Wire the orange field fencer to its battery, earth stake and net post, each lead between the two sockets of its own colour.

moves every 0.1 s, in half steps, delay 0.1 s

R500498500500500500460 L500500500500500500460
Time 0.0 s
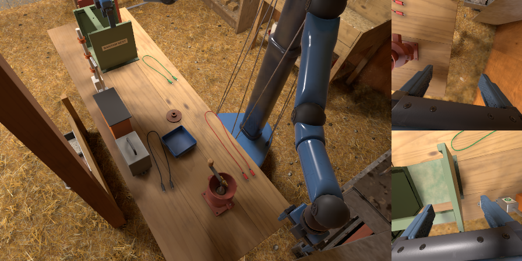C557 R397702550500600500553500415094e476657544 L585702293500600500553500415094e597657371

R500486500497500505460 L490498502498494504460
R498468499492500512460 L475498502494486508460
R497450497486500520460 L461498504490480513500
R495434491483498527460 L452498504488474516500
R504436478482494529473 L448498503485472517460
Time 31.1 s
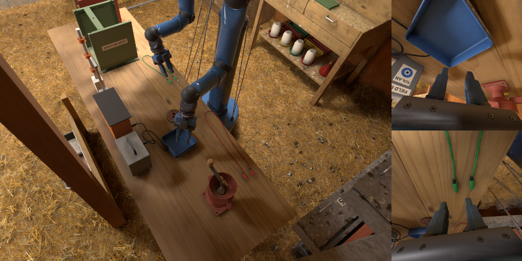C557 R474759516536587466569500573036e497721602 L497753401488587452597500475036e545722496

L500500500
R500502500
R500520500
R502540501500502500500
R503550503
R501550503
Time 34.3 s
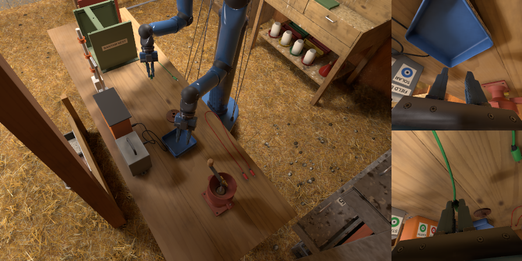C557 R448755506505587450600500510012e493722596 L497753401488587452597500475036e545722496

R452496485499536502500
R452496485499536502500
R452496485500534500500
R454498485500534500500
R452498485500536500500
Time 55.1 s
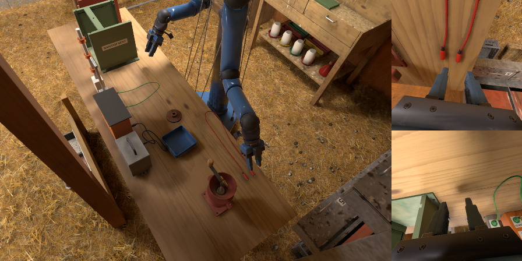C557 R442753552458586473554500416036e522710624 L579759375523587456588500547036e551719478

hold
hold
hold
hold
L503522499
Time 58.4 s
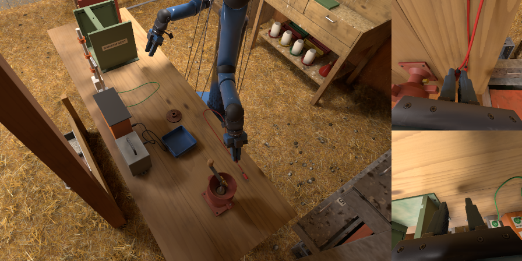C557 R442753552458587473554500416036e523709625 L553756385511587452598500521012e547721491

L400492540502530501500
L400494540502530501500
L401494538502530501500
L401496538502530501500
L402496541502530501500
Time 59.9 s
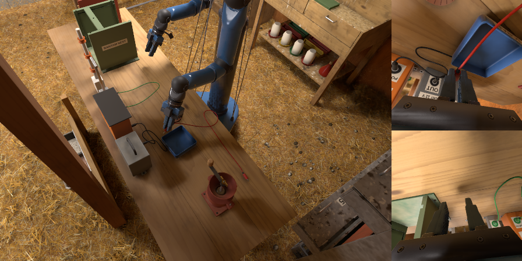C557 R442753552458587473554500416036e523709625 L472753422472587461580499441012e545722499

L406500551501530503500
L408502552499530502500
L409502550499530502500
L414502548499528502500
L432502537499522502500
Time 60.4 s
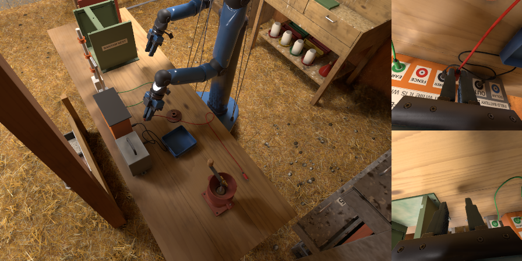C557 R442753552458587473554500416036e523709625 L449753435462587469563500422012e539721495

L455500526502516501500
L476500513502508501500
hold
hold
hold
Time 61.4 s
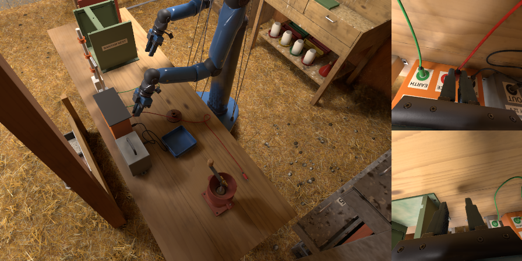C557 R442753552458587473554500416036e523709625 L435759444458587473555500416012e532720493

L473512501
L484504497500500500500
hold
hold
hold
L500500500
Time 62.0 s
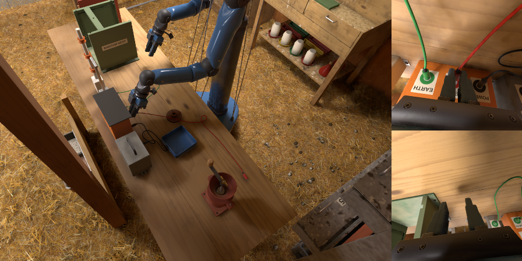C557 R442753552458587473554500416036e523709625 L430761445458586473554500416012e528719492

L497500501
L495500497
L490500493
L486500491
L484498491
L482498487
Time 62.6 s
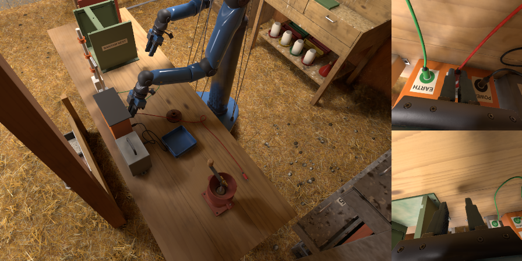C557 R442753552458587473554500416036e523709625 L428762444458587473554500416012e526719491

L480498486
R498500499 L476500485
L473500481
L479500484
hold
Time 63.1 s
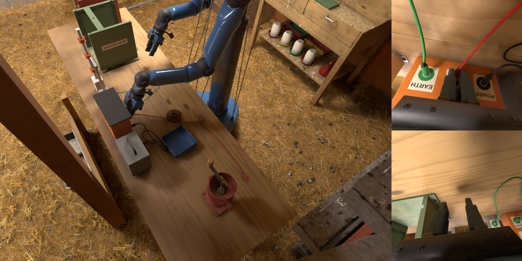C557 R443753553458586473554500416036e523709625 L426762442460588474554500416012e522717489

hold
L489498491
L495498496
L502498501
L506498505
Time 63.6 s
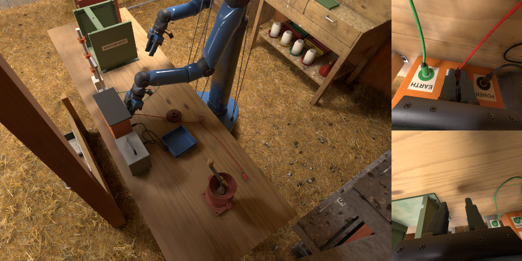C557 R442753552458587473554500416036e523709625 L426762442459587474554500416012e523718490

L506498505
hold
hold
L506498505500500500524
hold
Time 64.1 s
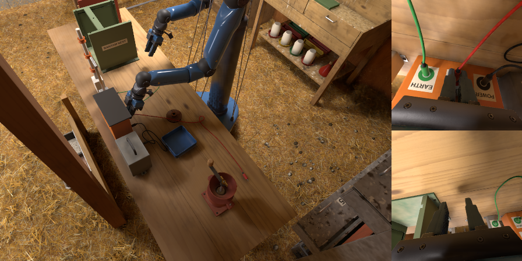C557 R442753552458587473554500416036e523709625 L426762442457586472554500416012e524718490

hold
hold
hold
hold
hold
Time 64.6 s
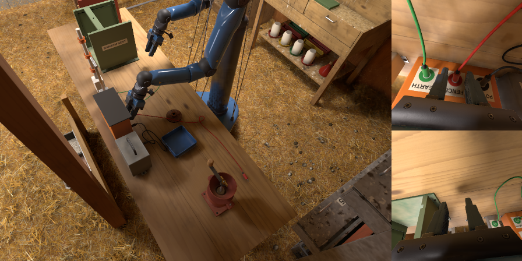C557 R442753552458587473554500416036e523709625 L427761443457586472554500416036e525719491

hold
L505488503
L518468508
L541454508501496498500
L566448495501488498500
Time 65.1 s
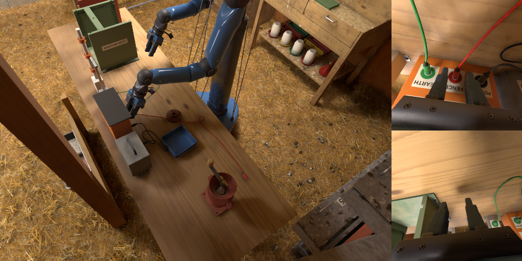C557 R442753552458587473554500416036e523709625 L429758444457586472554500416036e526719491

L582460476500480500500
L591484456500474500500
L592500443501470498500
L592506439501470498500
L591506441500470500500
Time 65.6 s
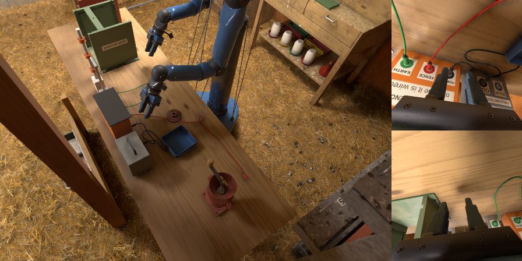C557 R442753552458587473554500416036e523709625 L451750436464587465570500428036e538721495

L593504442500470500500
L593504442501470498500
L592506443501470498500
L594506444499468497500
L594506444499468497500
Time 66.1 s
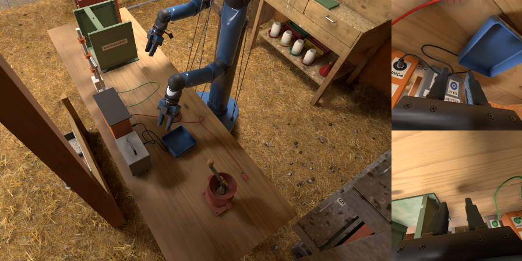C557 R442753552458587473554500416036e523709625 L476752419475587458587501451036e545722498

L594506444498470499500
L593506446500470500500
L595506447500470500500
L595506447499470497500
L595506447499470497500
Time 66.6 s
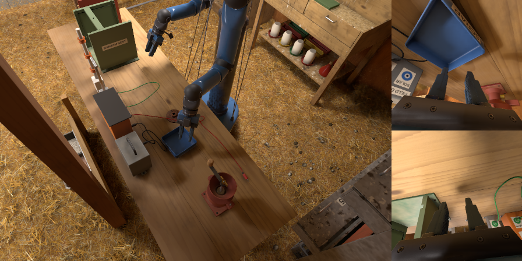C557 R442753552458587473554500416036e523709625 L502754404488587453597501478036e547722500

L597506448498470499500
L596506449498470499500
L595506451500470500500
L597506452500472500500
L598506450499472497500
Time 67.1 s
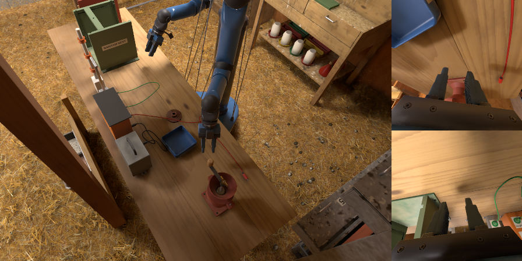C557 R442753552458587473554500416036e523709625 L532756389504587451600501509036e546722493

L596506449499470497500
L595506451498470499500
L594506453498470499500
L594506453498470499500
L583504459500474500500
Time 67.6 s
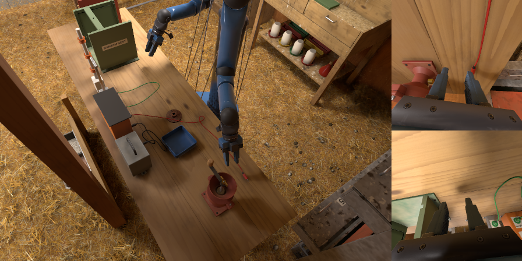C557 R442753552458587473554500416036e523709625 L558758375518587454593500536036e548720480

L560502470501482498500
L534502483499490497500
L514500493
hold
hold
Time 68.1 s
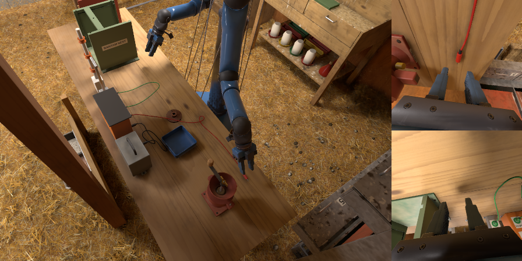C557 R442753552458587473554500416036e523709625 L570759370524587456588500547036e550718475

hold
hold
L501522498
L502544496500498500500
L503552497
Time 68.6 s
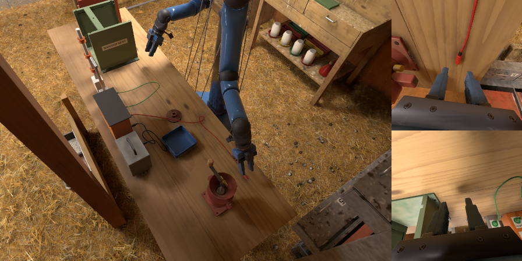C557 R442753552458587473554500416036e523709625 L570762369524587456588500547036e550718475

L503550499
L502540501
L500528500
hold
L500504500
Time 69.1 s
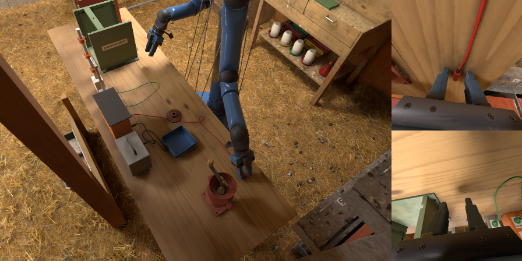C557 R442753552458587473554500416036e523709625 L571772369524586456588500548036e550718474

hold
hold
L500504500502500501465
hold
L500504500500500500500
hold
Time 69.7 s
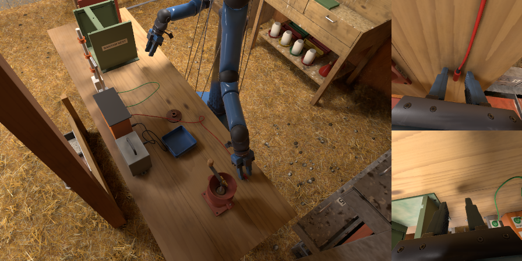C557 R442753552458587473554500416036e523709625 L571772369524587456588500548035e550718474

hold
hold
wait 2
L500490500
L500464500
L483440508500504500500
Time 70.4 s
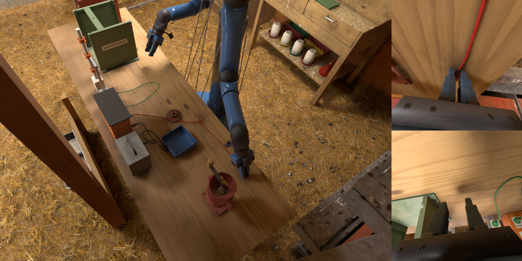C557 R442753552458587473554500416036e523709625 L570771369524587456588500548011e550718475

L457432526502510501500
L433444544503516499500
L416466554504518500500
L406484556504520500500
L405492558504522500500
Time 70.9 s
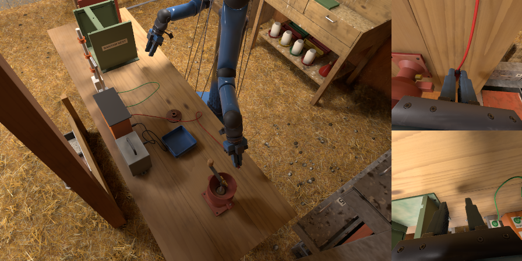C557 R442753552458587473554500416036e523709625 L557757378519587455592499538011e547720483

L405492558504522502500
L404492559504522502500
L404492561504522500500
L404492561503522499500
L406494560503522499500
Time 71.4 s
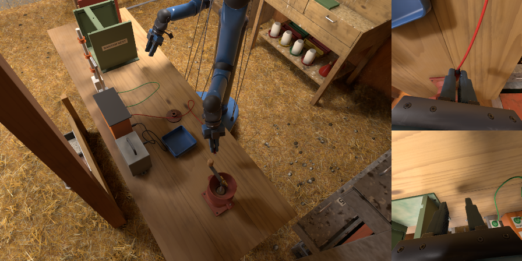C557 R442753552458587473554500416036e523709625 L531755394510589455598498518011e546722495

L406494560504522500500
L405494562504522500500
L406496565503522499500
L406496565501524498500
L408496566502524501500
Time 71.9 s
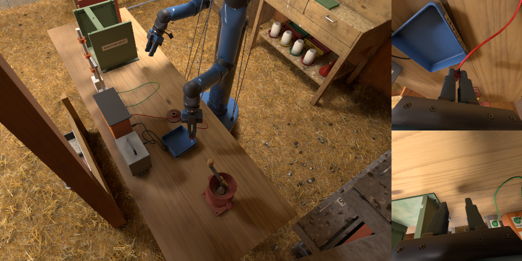C557 R442753552458587473554500416036e523709625 L503753413502590456600496495011e548722501

L408496566502522501500
L408496566500522500500
L407496567499524502500
L408498570499524502500
L412498572499524502500
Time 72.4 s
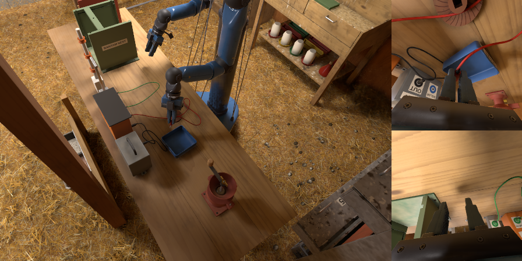C557 R442753552458587473554500416036e523709625 L480752430493590456597495476011e547722500

L412498572498524504500
L411498574498524504500
L411498574498524504500
L411498574498526504500
L412498576500526504500
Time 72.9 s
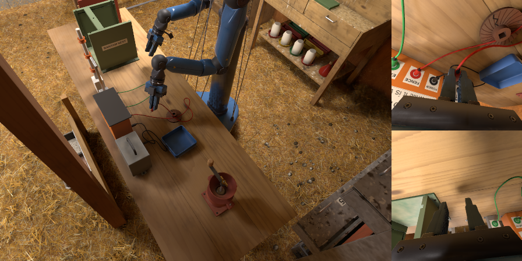C557 R442753552458587473554500416036e523709625 L456751450482588457589496455011e540722498

L414500577499524506500
L414500577500524504500
L414502577500524504500
L416502578500524504500
L416504578501524503500
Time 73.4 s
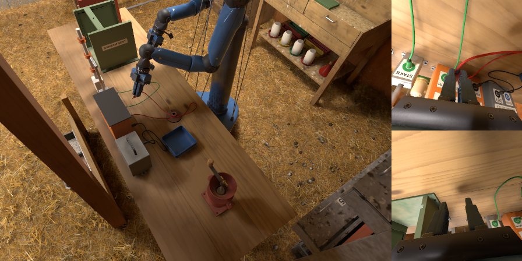C557 R442753552458587473554500416036e523709625 L433751471469587462577499436011e528720499

L416504578502524501500
L418506577502524501500
L419506575499522502500
L430506565499520502500
L449504549502516501500
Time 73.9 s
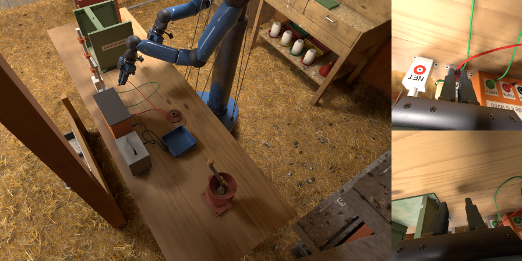C557 R442753552458587473554500416036e523709625 L408753495460586470559499420011e509713505

L469502530
L488500512502504501500
L499498502500502500500
hold
hold
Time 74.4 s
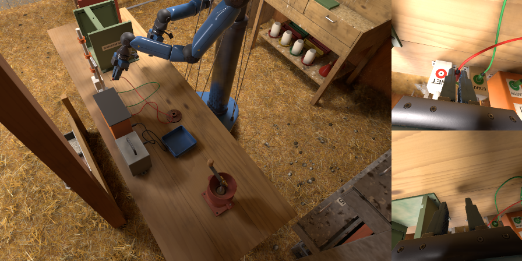C557 R442753552458587473554500416036e523709625 L402753500458587473554500416011e505711506

hold
L490512508
L476524518
L467532524
L464534525
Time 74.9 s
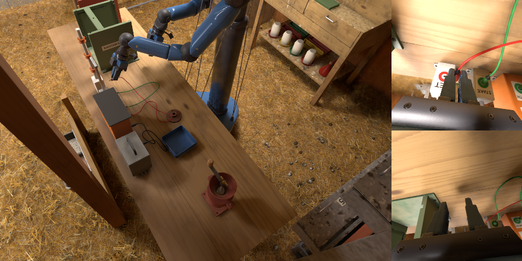C557 R442753552458587473554500416036e523709625 L398757503458587473555500416011e503710507

L466524513499500502500
L471512500
L486504498
L496500498
hold
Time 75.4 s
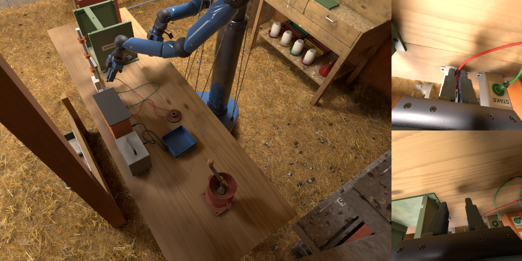C557 R442753552458587473554500416036e523709625 L391762505458586472555500416011e495705509

hold
hold
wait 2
L498498499
L495498497
L490498493
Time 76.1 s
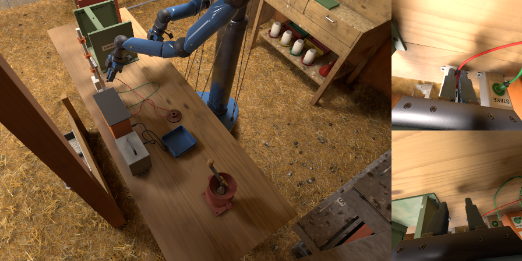C557 R442753552458587473554500416036e523709625 L391762505458586472555500416011e494704509

L486500491
L485500489
L484500488
L480500486
L478500485
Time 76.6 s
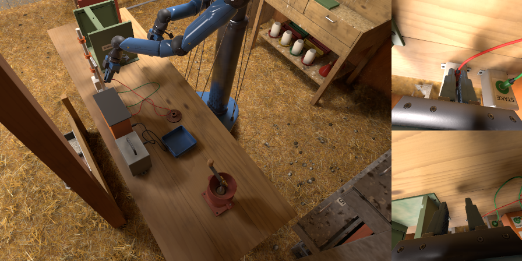C557 R442753552458586473554500416036e523709625 L388762503458587473555500416012e491702508

L476500485
L478500485
hold
hold
L486500491
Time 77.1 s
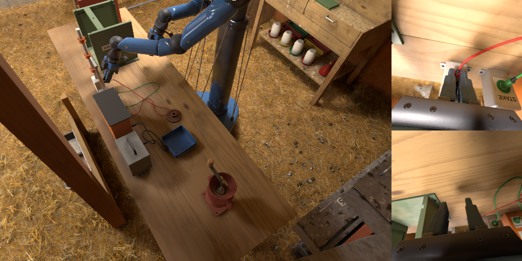C557 R443753553458586473554500416036e523709625 L387762502460588473555499416012e489700508

L495500497
L502500501
L505500503
L507498503
hold
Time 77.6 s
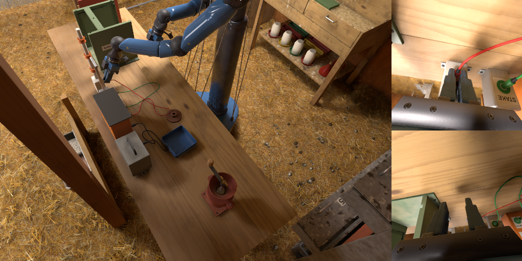C557 R441754552458587473554500416036e523709625 L387762502458586473554500416012e491702508

hold
L505498503500498500524
hold
L507498503501500498500
hold
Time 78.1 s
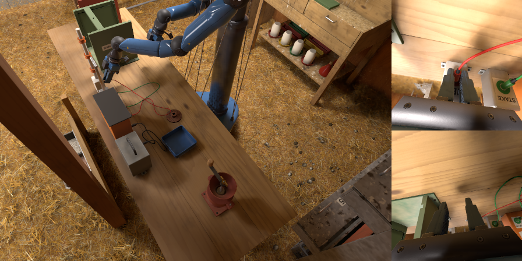C557 R442753552458587473554500416036e523709625 L388762503458586472555500416023e491702508

hold
hold
L500498500
L508484506
L520466514
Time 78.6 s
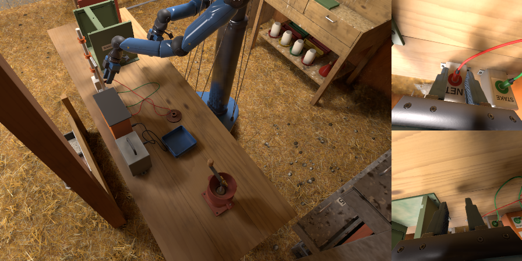C557 R442753552458587473554500416036e523709625 L389761503458587472555500416036e492703508

L534448522
L546438530
L556440537
L560448541
L562454542
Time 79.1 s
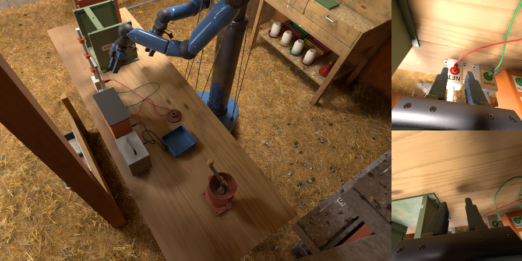C557 R442753552458587473554500416036e523709625 L402745512458586473555500416036e503710511

L560460541
L547470532
L532482521
L516492509
L505498503
